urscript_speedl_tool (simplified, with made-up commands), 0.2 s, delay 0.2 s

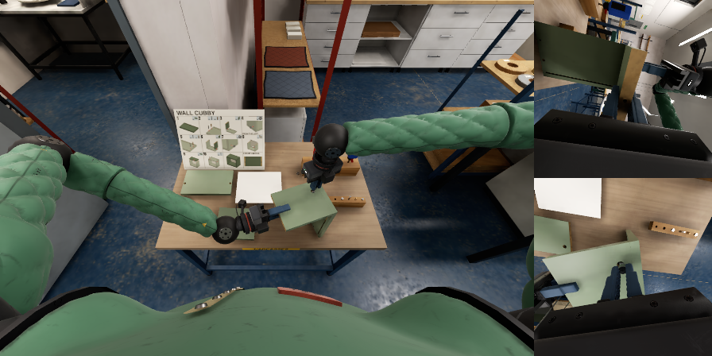R 166 583 380, 1 100 1, 93 -1 37, 12. L 64 626 310, 94 -1 34, -1 -100 0, 16. Base. Head 0 54. Camera 857, 0 82 58, 100 0 0

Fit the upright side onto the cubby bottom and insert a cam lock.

right: speedl(in_tool([0.000, 0.003, 0.001, 0.00, 0.00, 0.00]), a=5)
right: rq_move(255)
left: speedl(in_tool([-0.001, 0.000, 0.001, 0.00, 0.00, 0.00]), a=5)
left: rq_move(255)
set_base([0.000, 0.000, 0.00])
set_head([0.00, 0.00])
